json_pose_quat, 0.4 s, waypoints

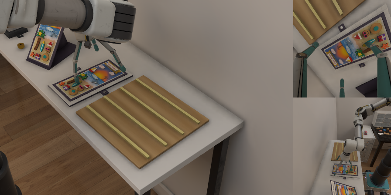R 501 169 46, 22 1 -98, -54 83 -11, 175, tips 0 -96 200, 84 48 199, -83 48 200. Base. Camera -70 -912 925, 45 62 -65, 81 -59 0
{"arm": {"position": [0.501, 0.169, 0.046], "rotation": [0.107, -0.286, 0.952, -0.026], "gripper": 0.175, "thumb": [0.000, -0.096, 0.200], "index": [0.084, 0.048, 0.199], "middle": [-0.083, 0.048, 0.200]}, "base": [0.000, 0.000, 0.000]}

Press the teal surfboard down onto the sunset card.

{"arm": {"position": [0.500, 0.169, 0.048], "rotation": [0.108, -0.286, 0.952, -0.026], "index": [0.083, 0.048, 0.200], "middle": [-0.084, 0.048, 0.199]}}
